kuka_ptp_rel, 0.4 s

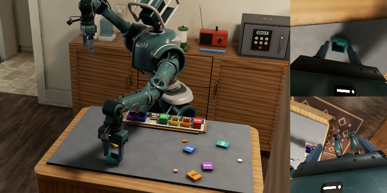R joints 132 4 -100 71 -48 98 -114, 415 31 296, 0 0 -100, 0 -100 0, 110. L joints 81 55 -57 27 65 -98 7, 483 642 46, -1 -1 -100, 62 -79 0, 58. Torso joints 302. Base. Camera 874 1857 905, -36 -83 -43, -92 38 3

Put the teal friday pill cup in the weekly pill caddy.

L: PTP_REL {A1 -0.62, A2 -0.02, A3 0.18, A4 -0.03, A5 0.15, A6 0.47, A7 0.00}
